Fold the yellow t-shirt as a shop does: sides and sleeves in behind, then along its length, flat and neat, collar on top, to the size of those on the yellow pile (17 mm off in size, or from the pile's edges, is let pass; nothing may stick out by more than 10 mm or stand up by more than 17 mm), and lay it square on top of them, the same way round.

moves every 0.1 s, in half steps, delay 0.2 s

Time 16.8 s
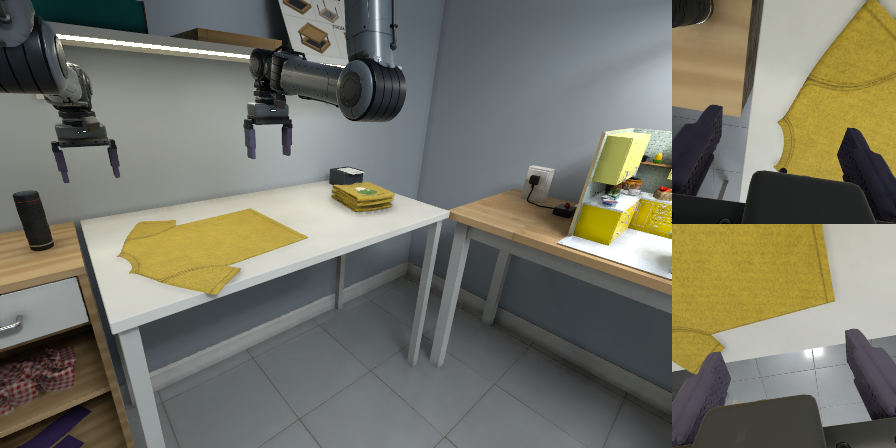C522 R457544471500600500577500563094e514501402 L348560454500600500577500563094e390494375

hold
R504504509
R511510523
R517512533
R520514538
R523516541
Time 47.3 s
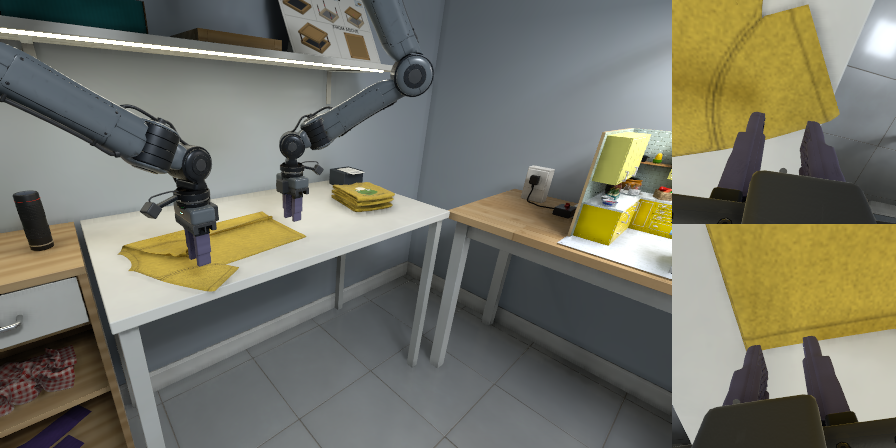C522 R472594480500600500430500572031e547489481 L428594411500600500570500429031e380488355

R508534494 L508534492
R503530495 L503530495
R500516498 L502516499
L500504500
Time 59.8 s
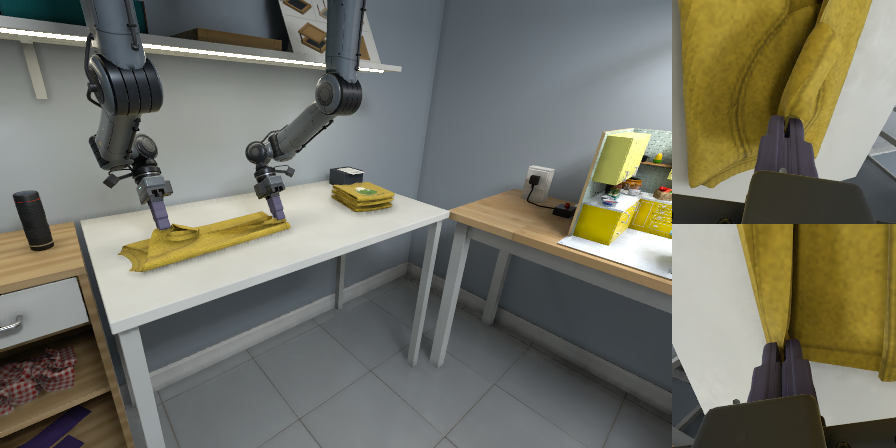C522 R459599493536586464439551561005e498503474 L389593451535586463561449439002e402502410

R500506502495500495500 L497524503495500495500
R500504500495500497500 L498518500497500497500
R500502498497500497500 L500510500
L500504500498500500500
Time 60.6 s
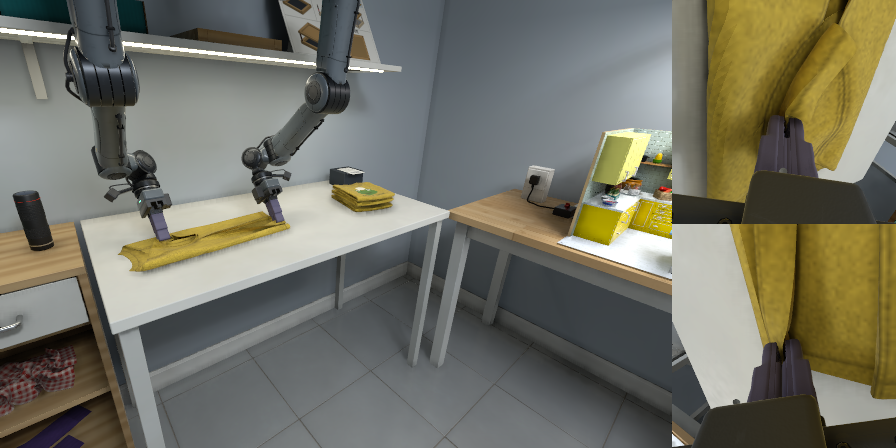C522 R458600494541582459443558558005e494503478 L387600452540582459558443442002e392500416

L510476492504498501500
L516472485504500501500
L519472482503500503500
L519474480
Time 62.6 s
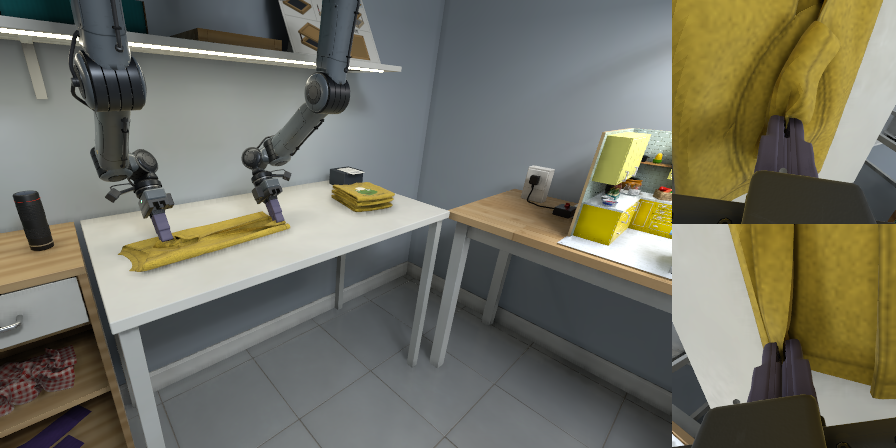C522 R458600494541582459443558558005e494503478 L391599448540582460558443442002e397502412

R513488489508500508500 L510470494508502508500
R510488492510500511500 L513458489510500511500
R505488495512500511500 L516454483510500511500
R508488494514500512500 L522454476512500511500
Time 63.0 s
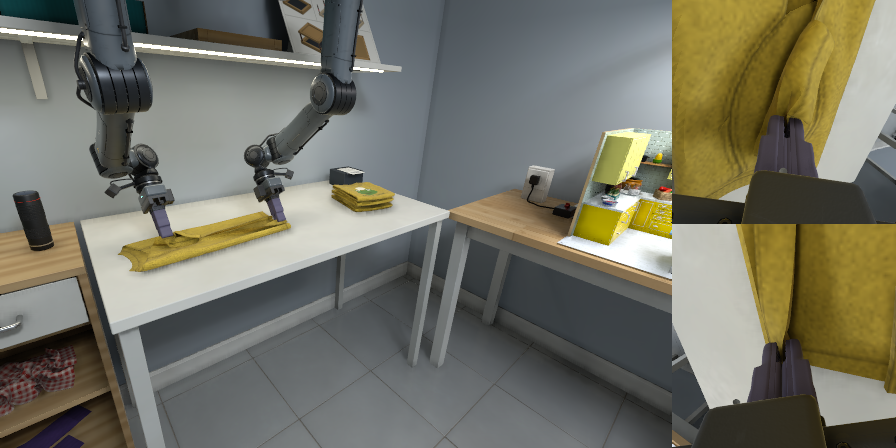C522 R460599492537585462441553560005e498503474 L392595448537585463559447439002e404503408

R511488490513500513500 L530454470511500513500e582490441
R513492487513500513500 L538458462511500513500
R513494489513500513500 L541468458513500513500
R513496489511500513500 L542478454512500511500
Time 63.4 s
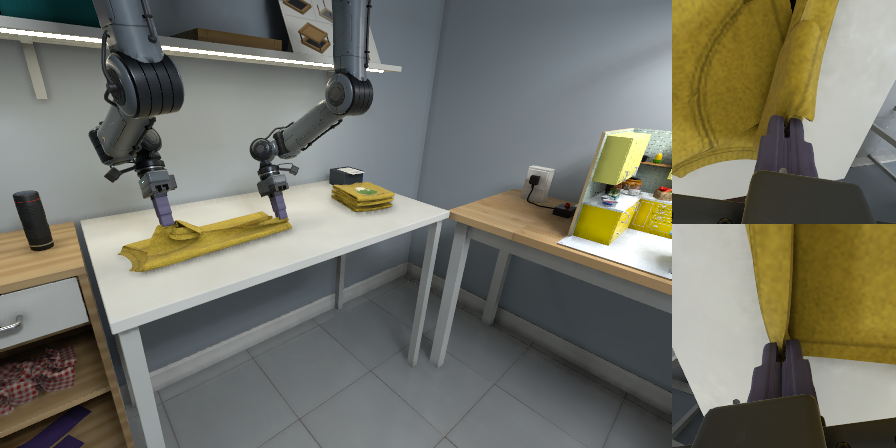C522 R462596490528592472435539565005e512502467 L398583442528592472564460434002e425501393

R512498484510500511500 L544484455512500511500
R514500485510500511500 L545492457512500511500
R512502486510500511500 L541500458510500509500
R511504488508500508500 L539508464509500506500
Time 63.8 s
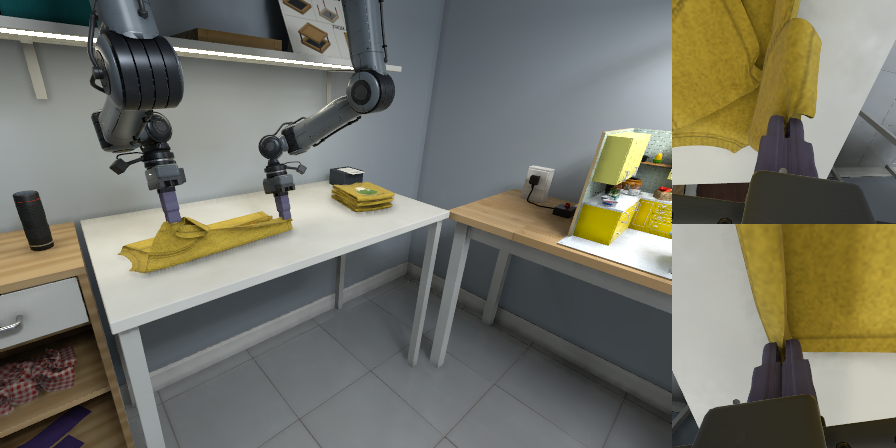C522 R465595487520596480433528568005e525499467 L407578432518596480568473431002e423496369

R509506490506500508500 L532510469507500504500
R506504493505500505500 L523510475505500503500
R507502496503500503500 L514508485
L503504495502500500500
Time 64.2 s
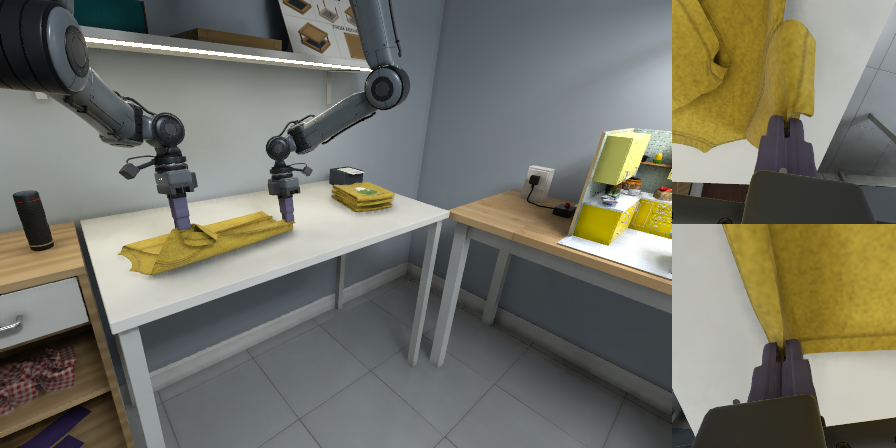C522 R467596485513598486431519570005e533497471 L415580424513598486568481430002e404491354

hold
hold
hold
hold
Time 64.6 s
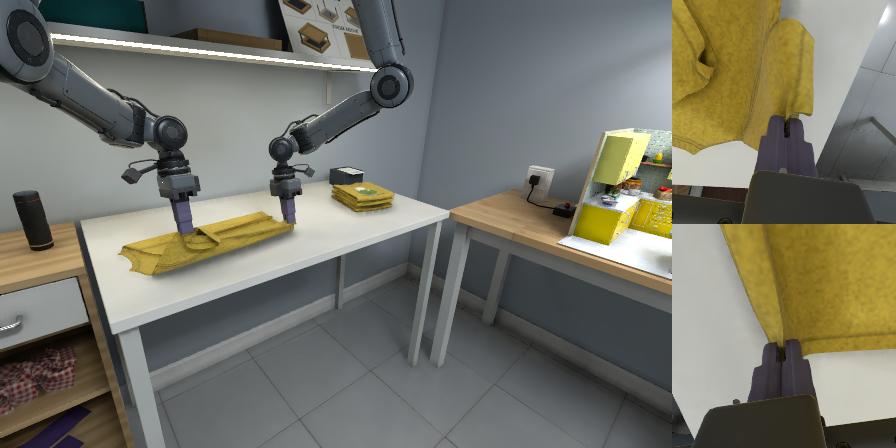C522 R468596484512598487431518570005e534497472 L416580423513598487569482430002e402491353

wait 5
R495500503499500498500 L490504508498498500500
R492500508495502495500 L479506520497498497500
R489498512493502494500 L470500532495500495500
R489496512492500492500 L465496535491500494500
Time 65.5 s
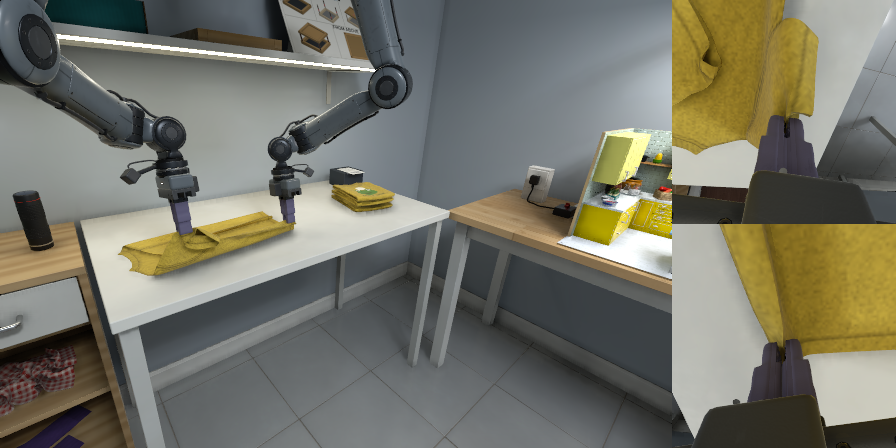C522 R467596485514598486432520570005e531498470 L414581425514598486569480430002e406492356

R488496514492500492500 L464496537489500493500
R487498513492500492500 L462500538492500492500e573520598
R489500512492500490500 L463506536492500492500e544516591
R489502510492500490500 L465510535489500493500e511514585
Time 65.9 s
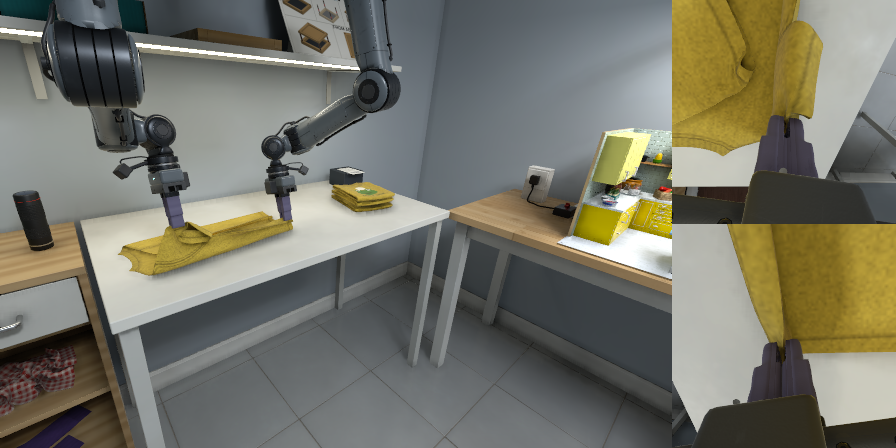C522 R465595488519596480433528569005e524500468 L407580432519596481568473432002e420497370

R489504510492500492500 L465514535489502493500
R489504510490500491500 L467520533490502491500
R491504510490500489500 L470524530490500489500
R489506510492498490500 L473526528492500492500
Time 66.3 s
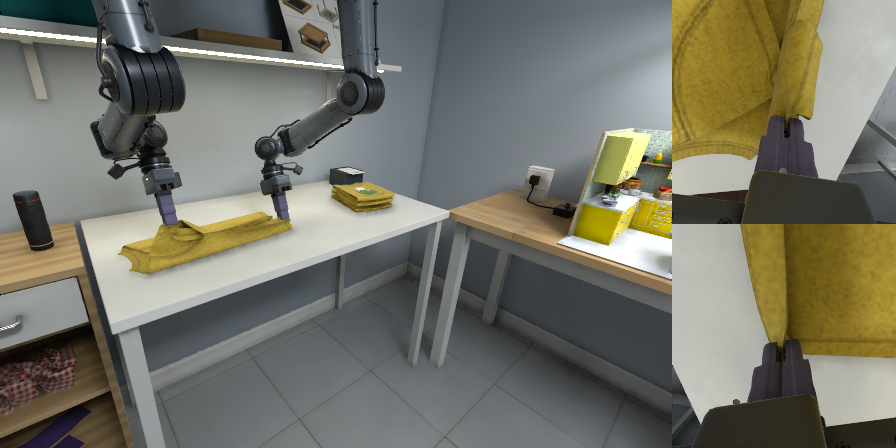C522 R462596490527592472436538566005e511502467 L399584441527592473565462434002e423501393

R494508507492498492500 L478528522492500492500
R495508505490500491500 L481530518492500492500
R497508505490500489500 L486530515492500492500
R495506505492500492500 L487530513492500492500
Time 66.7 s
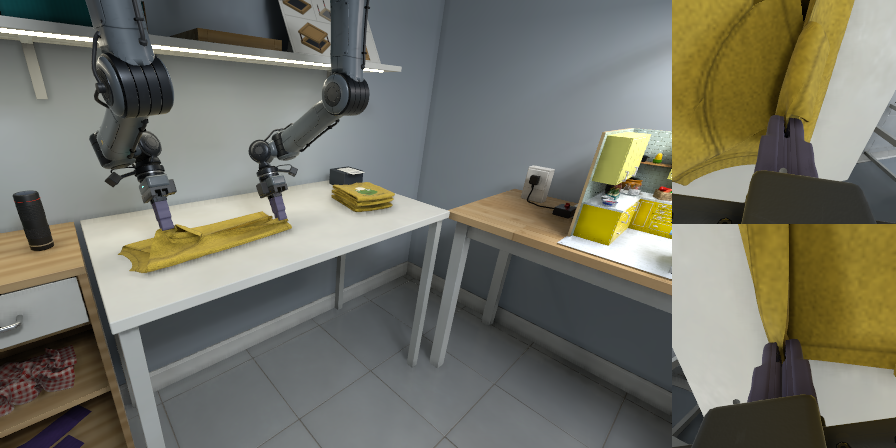C522 R461598491532589467438546563005e505503470 L394590445532589467562454437002e415503401

R498506501494500492500 L492530508492498492500
R500508502494500492500 L495528505493498494500
R500506500493500494500 L498522501495500495500
R500504500495500497500 L498516500497500495500
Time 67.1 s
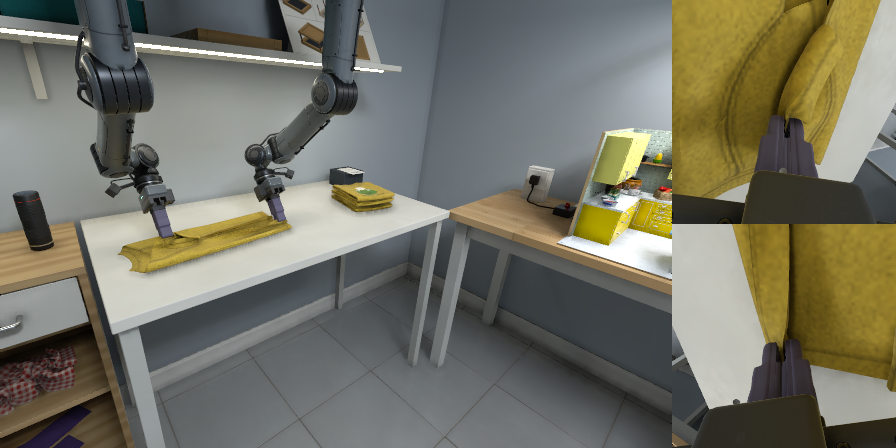C522 R460599492539584461442555560005e497503475 L392597448538584461559445441002e400502409

R500502500499500498500 L500508500499500498500
hold
hold
hold
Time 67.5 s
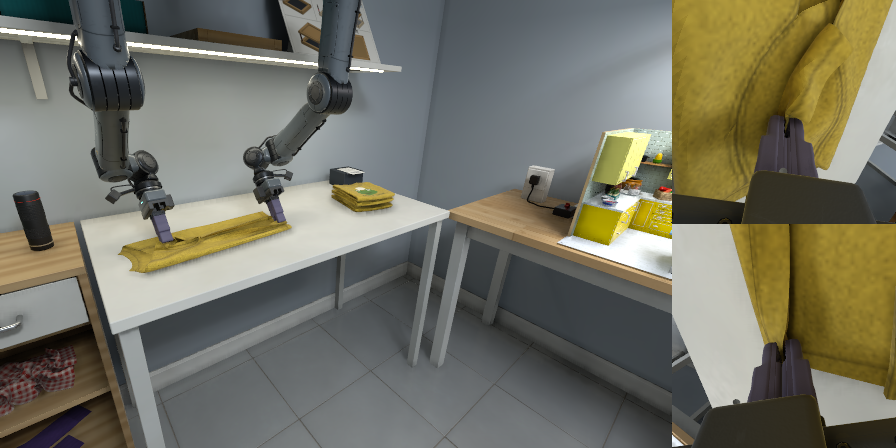C522 R460600493540582459443557559005e495503477 L391599448540582460558443441002e397502411

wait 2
R498500501500500500507 L498500500500500500510
R498500501500500500517 L498498501500500500519
R497500503 L495496503
R497500503500500500526 L497498505498500500528
R497500503 L497498503
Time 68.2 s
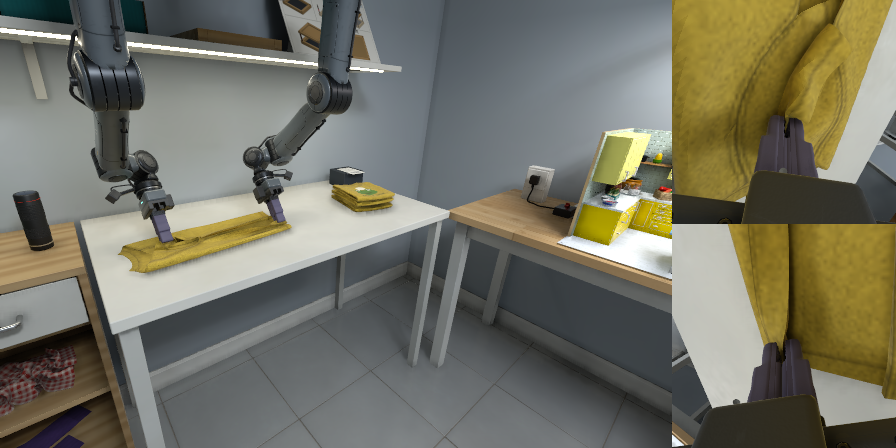C522 R459600493540582459443557559006e495503477 L391599448540582460558443441002e397502411

R495500503 L497498503500500500500
R498500501
hold
hold
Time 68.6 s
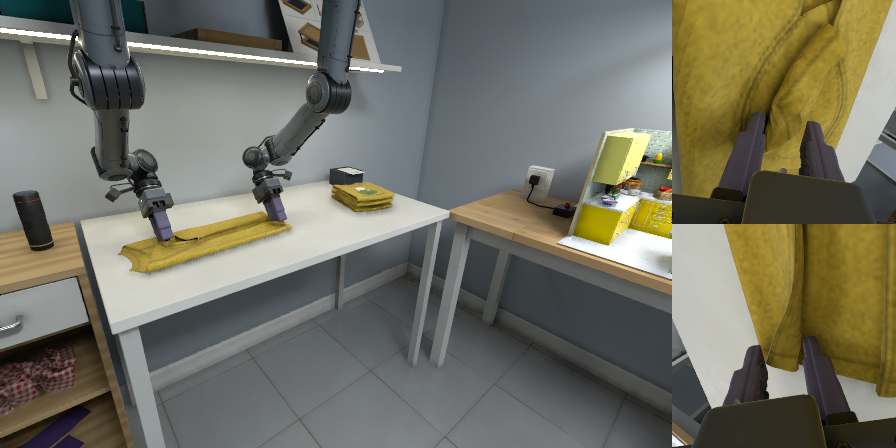C522 R459600493540582459443557559031e494503478 L390599449540582459558443442030e397502412

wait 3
R500500500501500502500 L504496499503500503514
R498500501504500507500 L509490498507502506529
R500502502510500511500 L515492497510502509500
R499502504515500514500 L515494499513500513500
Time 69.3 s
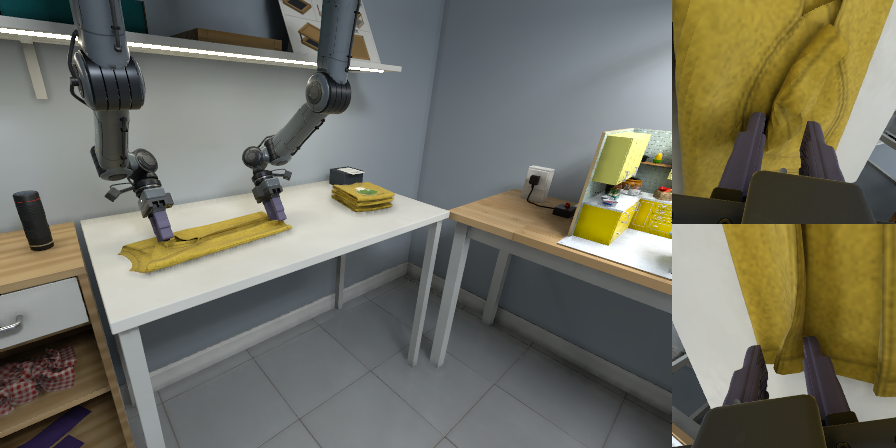C522 R458600494539583460442556559031e496503477 L391598449539584461559445441030e400502410

R497502505517500516500 L514500501518500519500
R495502503518500519500 L516506504522500522500
R495502505520500519500 L514506503522500522500
R495504505518500519500 L511506505522500522500
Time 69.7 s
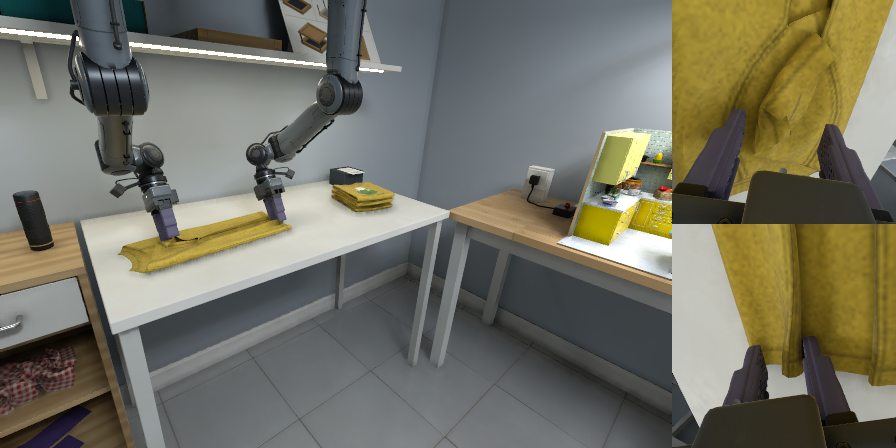C522 R458600495529591470436542565031e506503474 L394597449528592471564460435059e403503396

R492504506516500518500 L509508506524500522500
R492502508517500516500 L507508504524500520500
R492500508515500516500 L504508501521500517500
R492500506513500513500 L497506503517500516500
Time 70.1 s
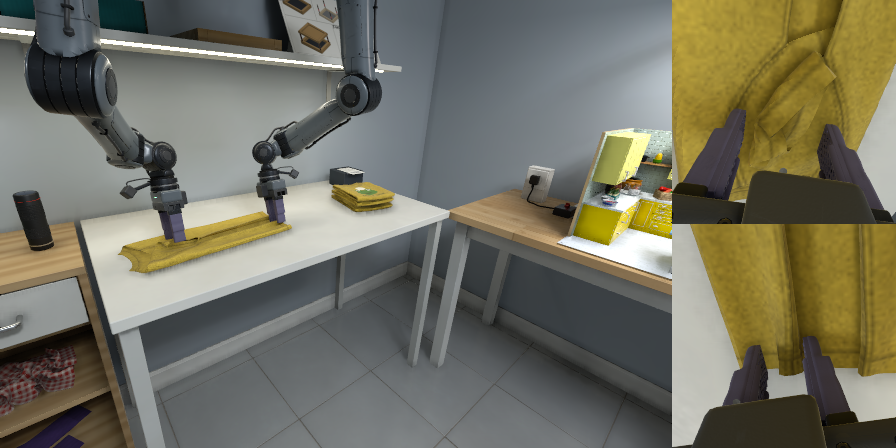C522 R456601496516597484432523569031e518502477 L396599450511599487569483429059e396501380

R491500510513500513500 L489502512514500512500
R489500510511500513500 L482502516509500506500
R491498510512500511500 L478502524
R489496510510500511500 L475500527501500502500
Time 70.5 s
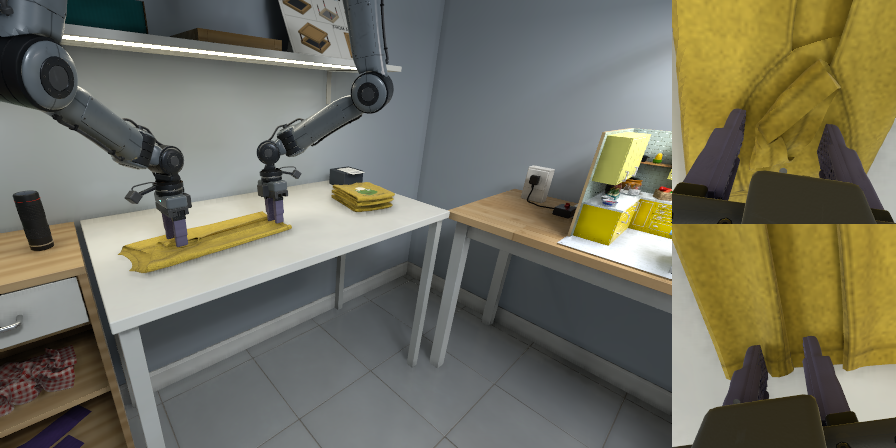C522 R455601497507600493430510571031e524500480 L396600451501600498570498428059e389499376

R491492512 L473500528
R489488512501500502500 L471500528
R487484513 L470498530
R487480513 L473496528
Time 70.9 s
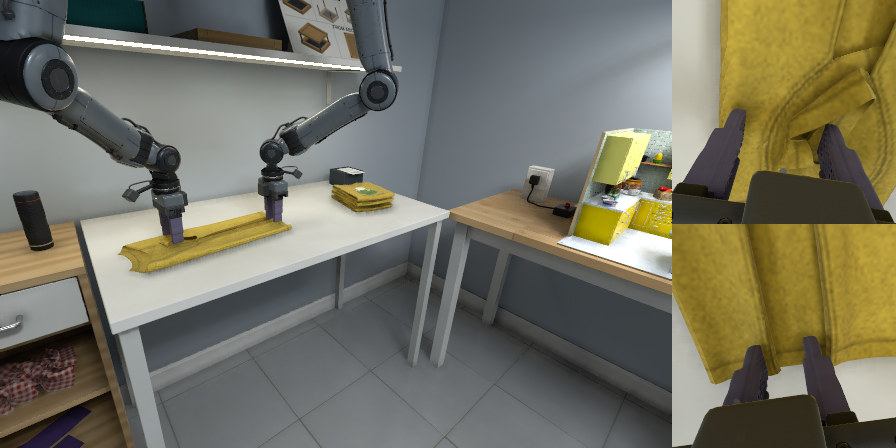C522 R453600500500600499430500571031e527499484 L391600457500600500570500428059e388500380

R487476513 L474494525
R487474511 L476486525
R489472512 L480472522
R491468510 L482460516
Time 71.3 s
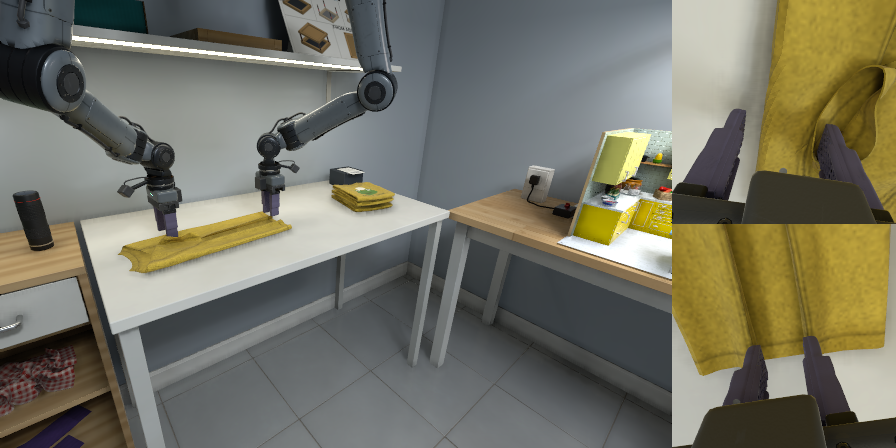C522 R450596503500600500430500571031e526499483 L384599463500600500570500428059e387500386

R492462508 L487450509
R493460504 L494444507
R495462505 L499448506
R497468503 L500458500
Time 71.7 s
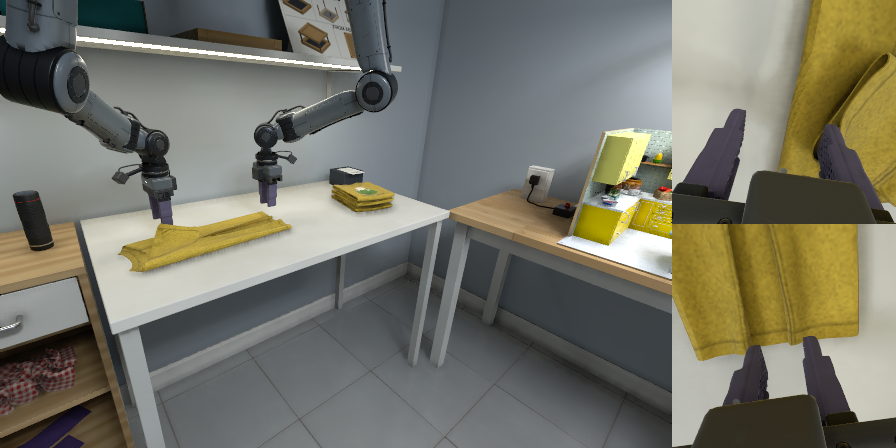C522 R447588505499600500430500571031e526499481 L380591467500600500570500428059e388501387

R500482502 L500476500
L500492500
hold
hold
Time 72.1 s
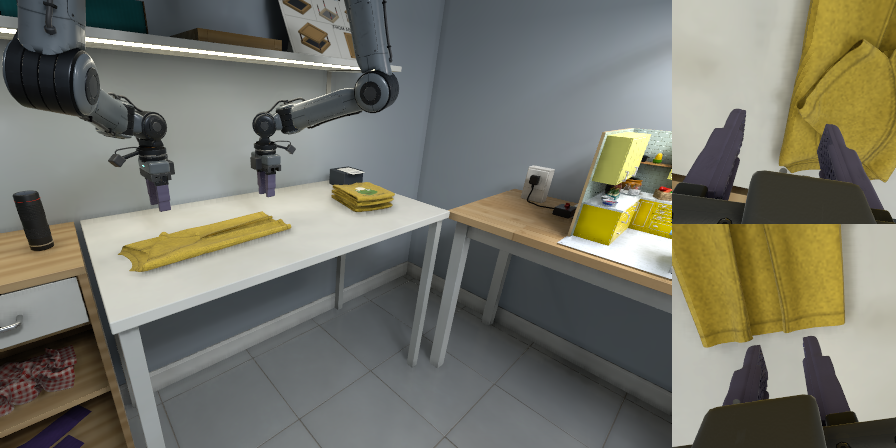C522 R447581506499600500430500571031e525500477 L380582467500600500570500428059e393502386

hold
hold
R499500487500502502505 L514500495500500498503
R500500475498502501513 L528500488503500497507
R502500466495502503500 L540500481503502495500
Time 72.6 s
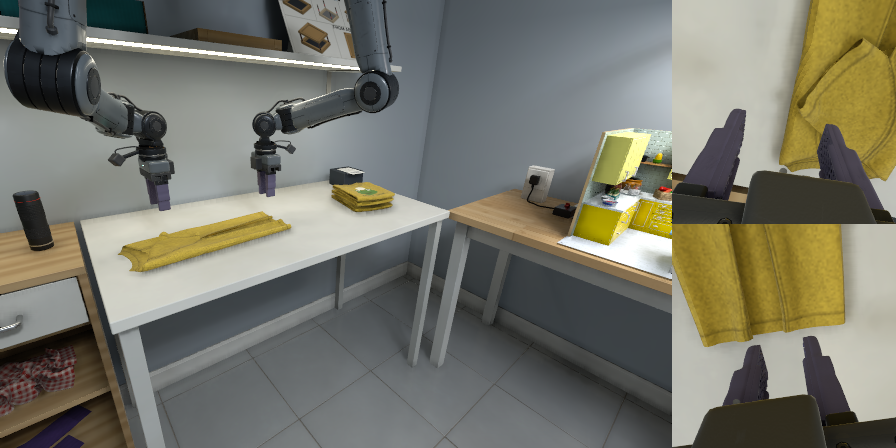C522 R447581506499600500430500571031e525500477 L380581467500600500570500428059e393502386

R499498461495502505522 L542500479503504495512
R500498457497504505500 L548500479505504495500
R499498454497504505513 L555500476505502495505
R500500449495504505500 L559498475506502493500
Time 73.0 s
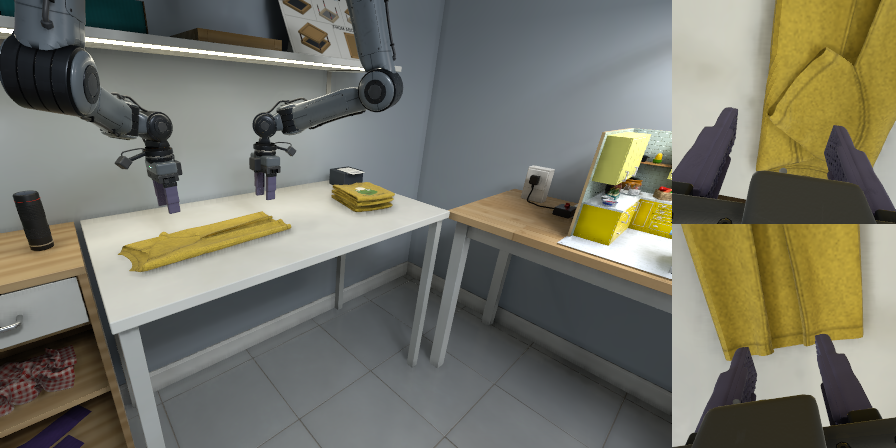C522 R447581496496600497432500573053e529499473 L390581463504600504568500427071e396501379

R500498449494504507510 L559498475506504493506
R500498447494504507500 L560500473506504493500
R500498447494504507509 L560500473506504493505
R498500448494504507500 L557498475504504493500
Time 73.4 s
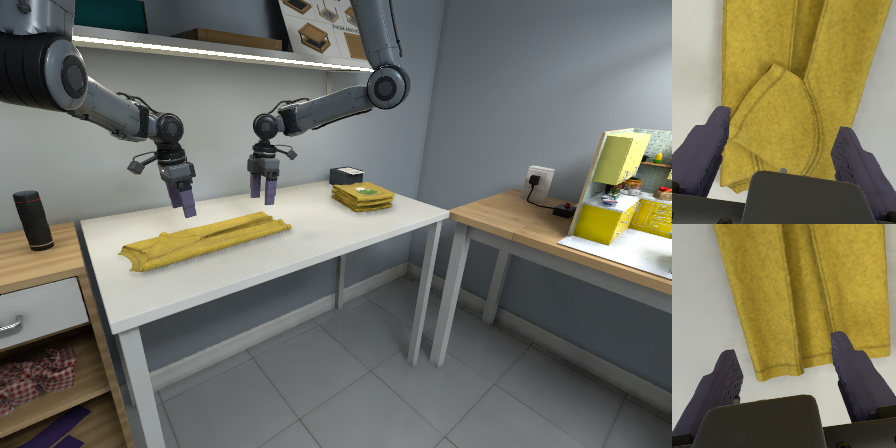C522 R447581485491599493434500575072e533497471 L404581457509599508566500425082e397498370

R499500452495502505507 L555498476504504493504
R500498459495502505500 L550500479505502495500
R499498461495504505506 L544498480505502495500
R500498465 L539498483503502495500
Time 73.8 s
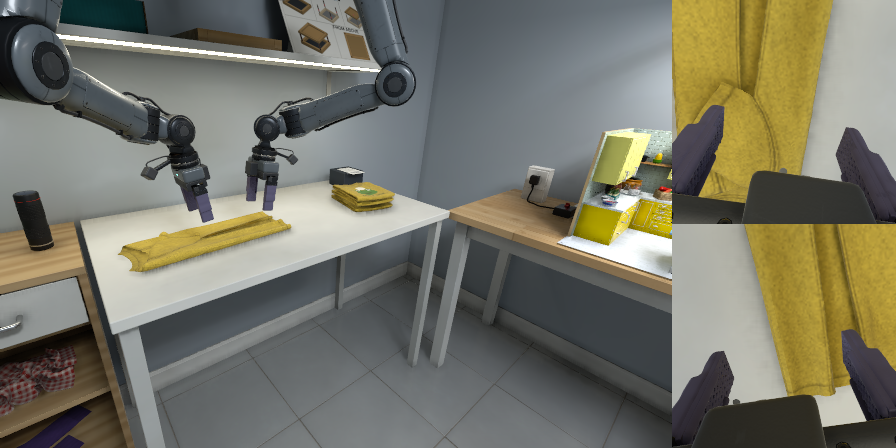C522 R446581475487599489435500576088e536496470 L415581452513599510565499424091e397497365

R501498471497502503500 L532500487503502497500
R499500485 L518500494
hold
hold
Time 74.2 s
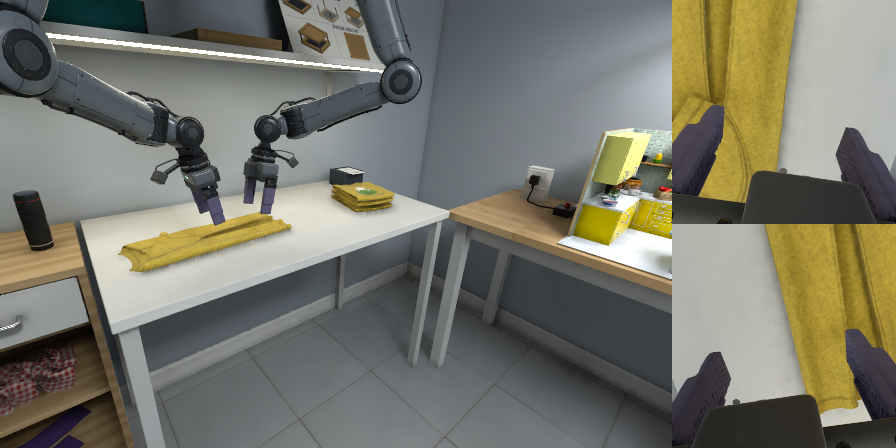C522 R446580468484598487437500578094e538494469 L423580449516598513563500423091e395495361

hold
B499501499
B499504492
B499510478
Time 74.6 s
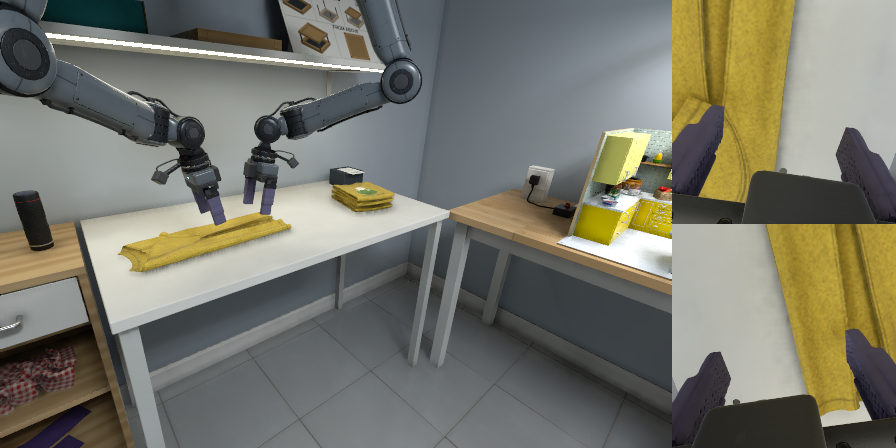C522 R446580468484598487437500578094e538494469 L423580449516598513563500423091e395494361

B499517462
B498523448
L499500498 B498528439
B498530434
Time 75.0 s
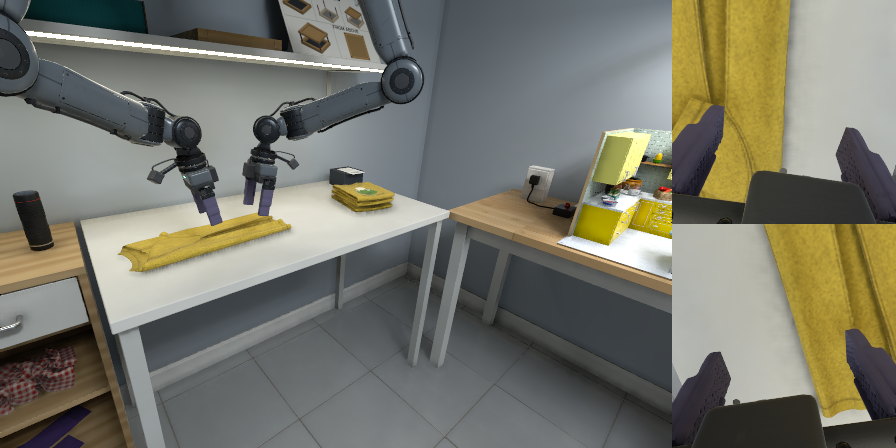C522 R446580465483598489446500584094e537494455 L420580448517598511555500416091e383494364

B498530432
B498529436
B499526443
B499521453
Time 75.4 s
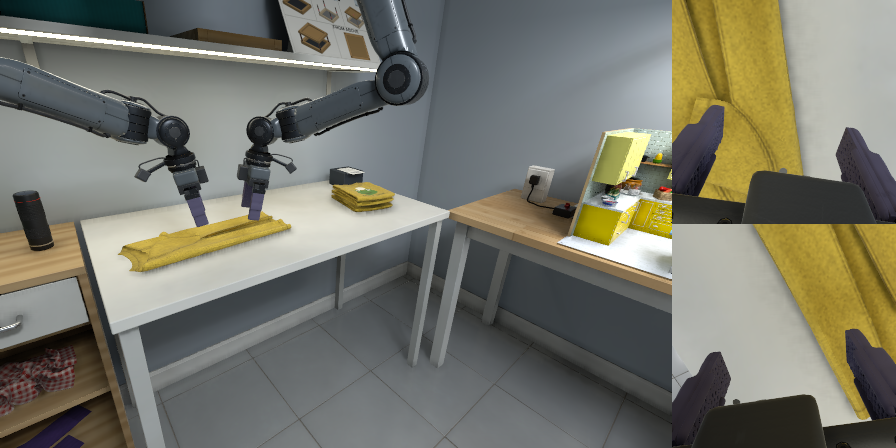C522 R444580459481598492462500593094e533494436 L416580447519598508539500408091e366494369

B499514466
B499507483
B500502495
hold
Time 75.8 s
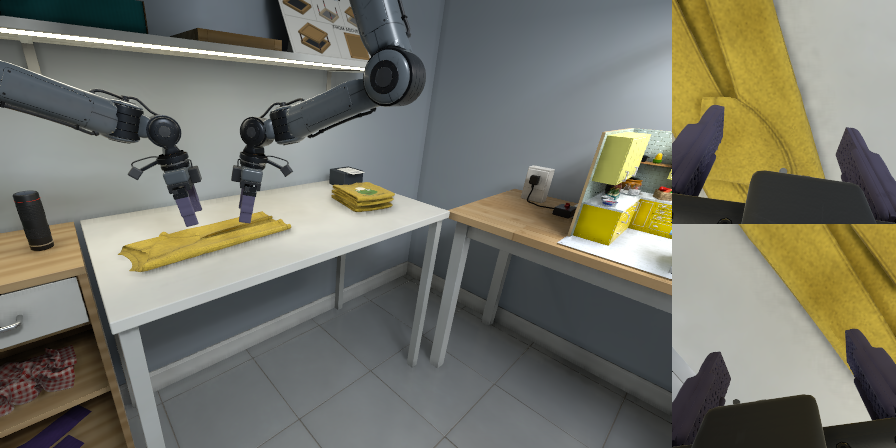C522 R441580455480598495475500597094e526494419 L412580447520598505526500404091e351494378

B500501498
B499502496
B499503494
B500503492
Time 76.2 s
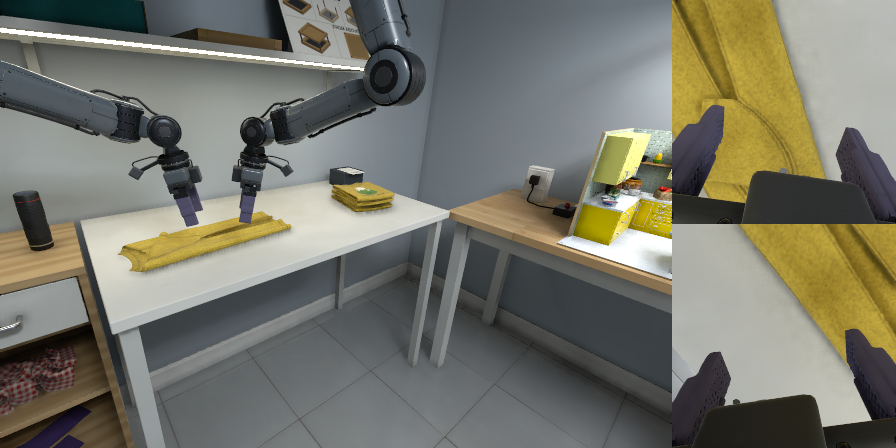C522 R441580455480598495475500597094e526494418 L412580447520598505526500403091e350494379

B500504491
B499505490
B499505489
B499506488
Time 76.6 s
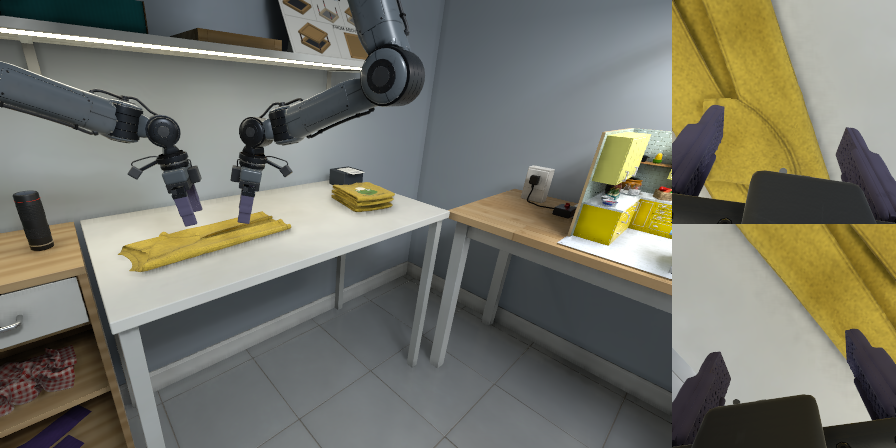C522 R441580454480598495478500597094e524494415 L411580447520598504523500403091e348494380

B500506487
B500506486
B499507485
B499507484
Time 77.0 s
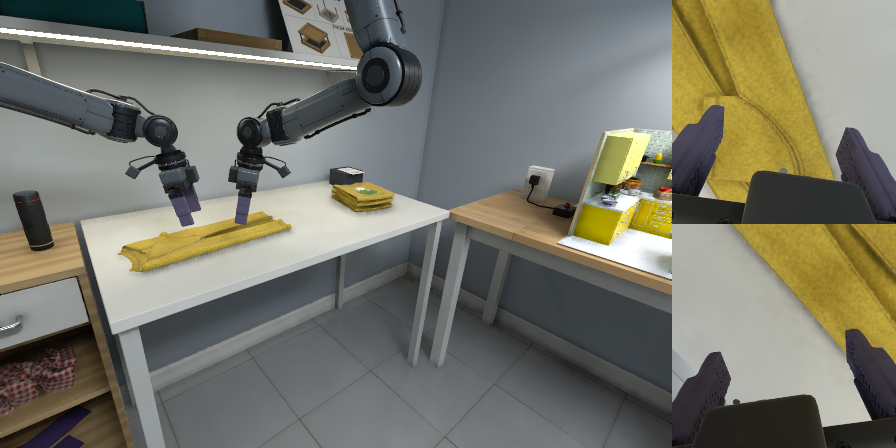C522 R440580453480598496482500598094e521494410 L410580447520598504519500402091e344494383

B499507484
B499507483
B499508483
B499508483
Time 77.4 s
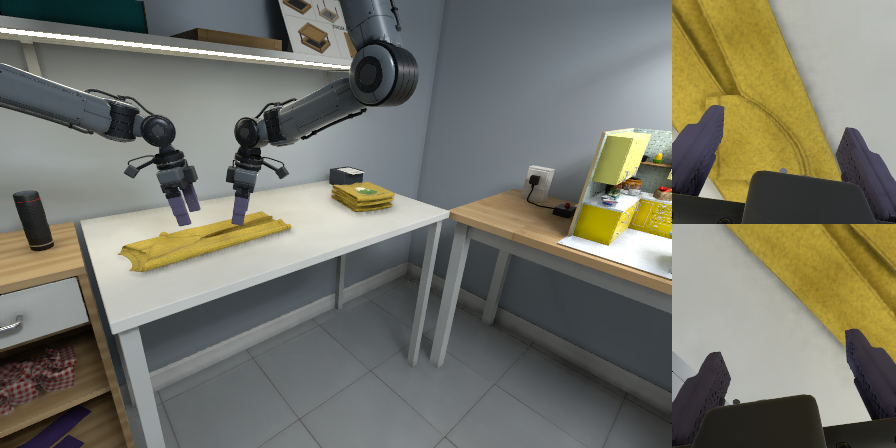C522 R439580452480598497486500599094e519494406 L409580447520598503515500401091e340494386

B499508483
B500507483
B500507483
B499507483
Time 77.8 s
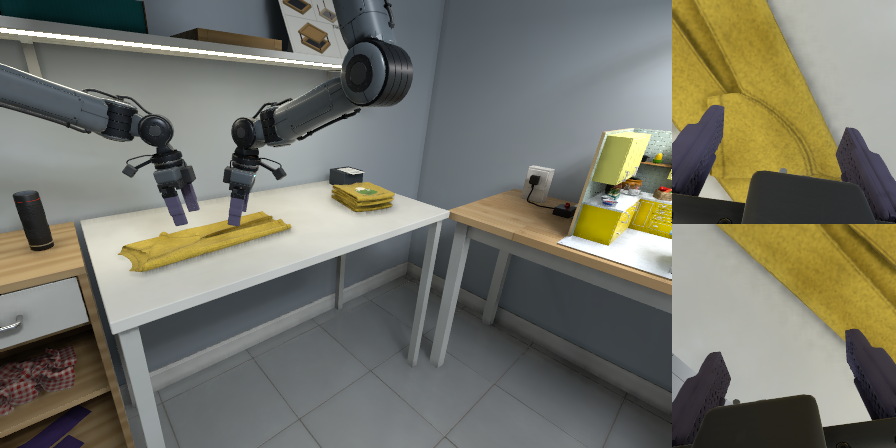C522 R438580450479598498492500600094e514494399 L407580447521598501509500400091e335494391

B499507484
B499507485
B499507485
B499507486
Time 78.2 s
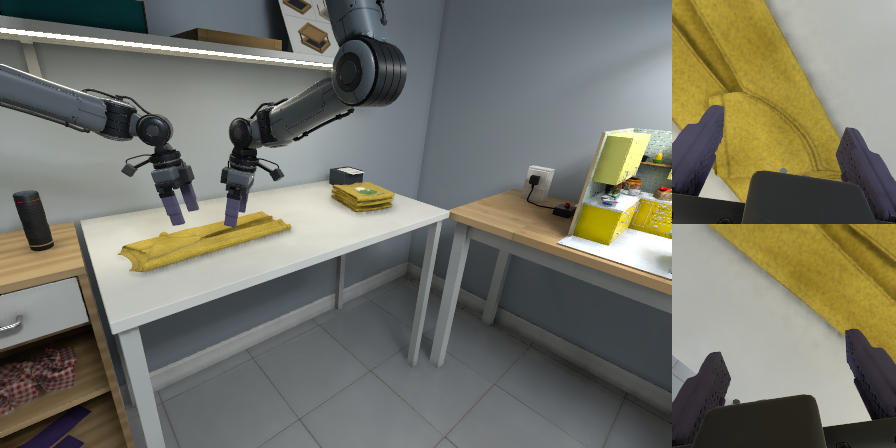C522 R437580449479598499497500600094e510494394 L406580448521598500504500400091e331494395

B499506487
B500505488
B500504489
B500504491
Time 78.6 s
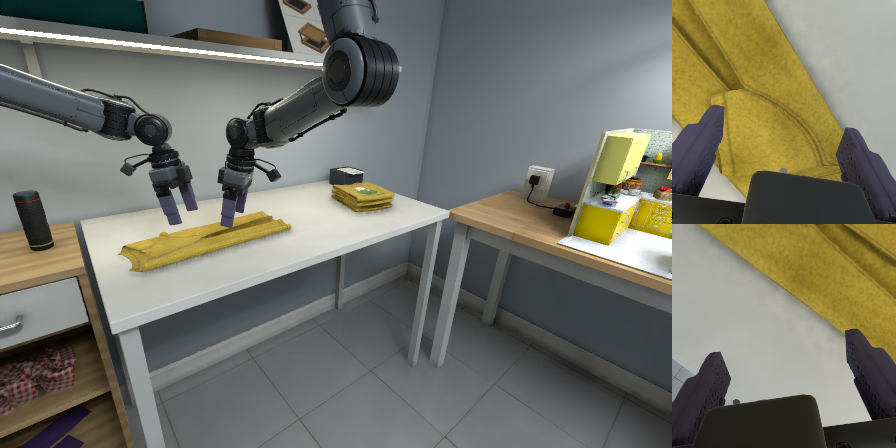C522 R436580448479598500501500600094e507494390 L405580448521598499499500400091e328494398

B499504492
B499503493
B500502495
B500502496
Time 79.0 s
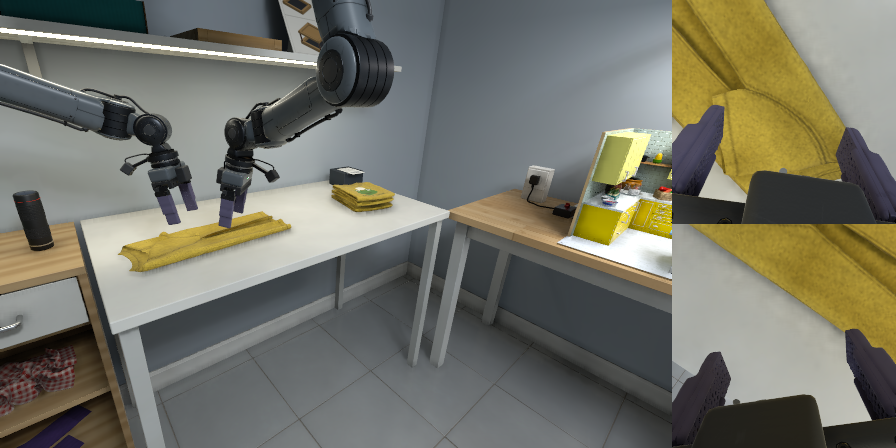C522 R435580447479598501504500600094e505494387 L404580448521598499497500400091e326494401

hold
hold
hold
hold
